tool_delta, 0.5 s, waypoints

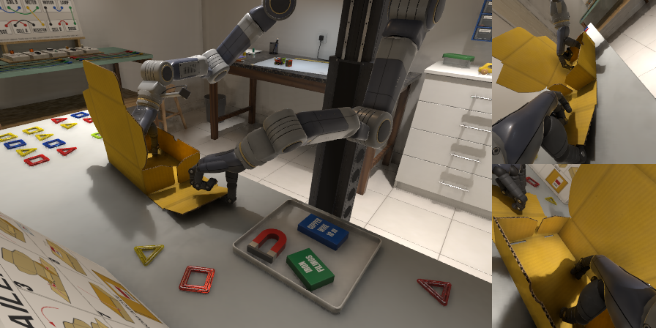R -263 392 758, 1 100 -1, -37 0 -93, 63, tips 14 5 124, 24 84 125, 7 82 124, -10 41 65, -21 39 58. L -72 398 590, -26 96 -9, 90 21 -37, 30, tips 16 -16 107, 16 -78 108, 6 -44 74, -10 -40 66, -22 -39 60. Base. Camera 1209, 1 47 88, 100 -3 0

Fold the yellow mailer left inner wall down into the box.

R500497519503500500498t501505501i500501501m500503501r500500500l501500499 L506447443500500500499i500500500m500500500r499500500l501500500 B500500500
